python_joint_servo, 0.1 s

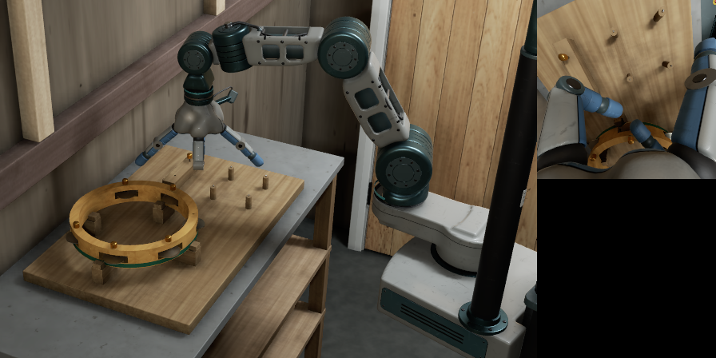R joints -8 -23 24 82 0 75 -102, 588 239 963, 0 0 -100, -68 73 0, 22, tips 0 -20 127, 124 0 138, 0 20 127, -124 0 138. Torso joints 530. Camera -557 1405 1928, 54 -66 -52, -76 -65 4
arm.servo_j([-0.136, -0.403, 0.415, 1.426, 0.006, 1.306, -1.786])
arm.gripper.move(0.022)
arm.move_thumb(0.000, -0.020, 0.127)
arm.move_index(0.124, 0.000, 0.138)
arm.move_middle(0.000, 0.020, 0.127)
arm.move_ring(-0.124, 0.000, 0.138)
torso.move(0.530)

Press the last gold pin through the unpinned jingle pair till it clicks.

arm.servo_j([-0.104, -0.346, 0.515, 1.290, 0.020, 1.338, -1.887])
arm.move_index(0.124, 0.000, 0.137)
arm.move_middle(0.000, 0.021, 0.128)
